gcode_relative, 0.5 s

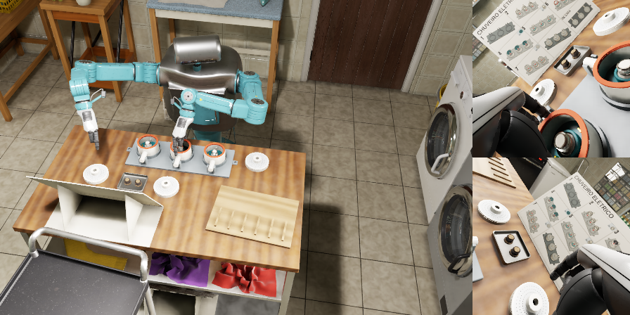R 638 -330 151, 0 0 -100, 90 44 0, 47, tips 15 5 125, 15 89 125, 6 43 75. L 529 -7 70, 0 0 -100, -99 16 0, 60, tips 15 4 125, 15 -98 126, 6 -45 63. Base. Camera 1863 406 1418, -69 -9 -72, -15 99 2

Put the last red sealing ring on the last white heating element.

T1 G91 G1 X0.0 Y0.0 Z0.0 A0.0 B0.0 C0.0 S46.8
T2 G91 G1 X-0.1 Y0.0 Z1.1 A0.0 B0.0 C0.0 S66.4
T2 M100 (thumb) -0.1 12.5 -2.1
T2 M100 (index) -0.1 -11.2 -2.8
T2 M100 (middle) 0.0 0.1 1.0
